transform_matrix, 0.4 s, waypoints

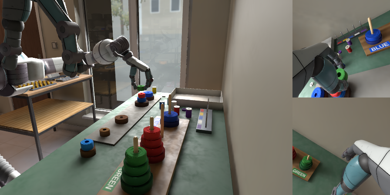R 784 -230 1214, 0 0 -100, 100 0 0, 119, tips 21 -14 152, 30 130 154, 6 130 155. L 674 502 995, 0 0 -100, -97 -23 0, 37, tips 22 -28 154, 30 -84 155, 6 -86 155. Base. Camera 1054 -468 1246, -32 90 -29, 94 33 -1
right matrix: 0.001 1.000 -0.001 0.784 1.000 -0.001 -0.001 -0.230 -0.001 -0.001 -1.000 1.214; gripper: 0.119; thumb: 0.021 -0.014 0.152; index: 0.030 0.130 0.154; middle: 0.006 0.130 0.155
left matrix: 0.233 -0.972 0.001 0.674 -0.972 -0.233 0.003 0.502 -0.002 -0.002 -1.000 0.995; gripper: 0.037; thumb: 0.022 -0.028 0.154; index: 0.030 -0.084 0.155; middle: 0.006 -0.086 0.155
base: 0.000 0.000 0.000

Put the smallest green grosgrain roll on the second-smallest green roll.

right matrix: 0.001 1.000 -0.001 0.784 1.000 -0.001 0.000 -0.230 0.000 -0.001 -1.000 1.215
left matrix: 0.157 -0.988 -0.002 0.711 -0.988 -0.157 0.001 0.398 -0.002 0.002 -1.000 1.005; gripper: 0.022; thumb: 0.023 -0.040 0.150; index: 0.030 -0.077 0.153; middle: 0.006 -0.082 0.153
